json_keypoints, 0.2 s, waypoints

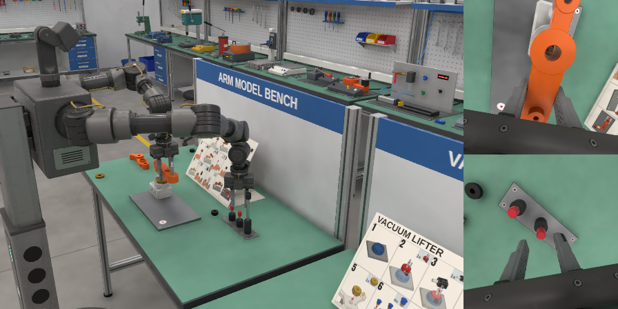R 588 -370 104, 0 -1 -100, 77 -64 0, 38. L 450 -27 149, 0 -1 -100, 100 -7 0, 38. Base. Camera -312 -1655 907, 52 77 -36, 83 -56 0
{"right": {"points": [588.4, -369.5, 223.8, 566.0, -351.5, 103.7, 610.7, -388.7, 103.9]}, "left": {"points": [450.3, -26.0, 269.3, 478.8, -28.5, 149.2, 421.4, -24.8, 149.3]}, "base": [0.0, 0.0, 0.000]}

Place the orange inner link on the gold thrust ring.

{"right": {"points": [588.2, -369.6, 223.9, 565.8, -351.6, 103.8, 610.5, -388.8, 104.0]}, "left": {"points": [450.3, -26.0, 255.1, 460.3, -27.5, 135.1, 440.3, -26.2, 135.1]}}
